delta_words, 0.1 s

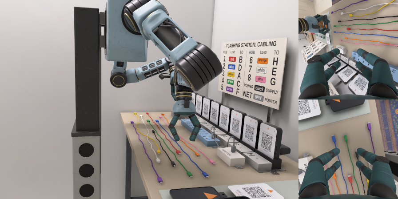R 138 294 871, 3 94 -33, -100 4 2, 39, tips 19 -27 131, 19 28 131, -19 28 131, -19 -27 131. L 159 192 1210, 14 71 -69, -14 71 69, 39, tips 19 28 131, 19 -28 131, -19 -27 131, -19 27 131. Base. Camera 407, 1 18 98, 100 -3 0

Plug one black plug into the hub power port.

R left 25 down 26 near 10 tipnear 2 ccw 11 tipleft 2 open 1t500500500i500500500m500501500r500500501 L right 0 tipaway 0i500500500m500499499r500500500 B500500500
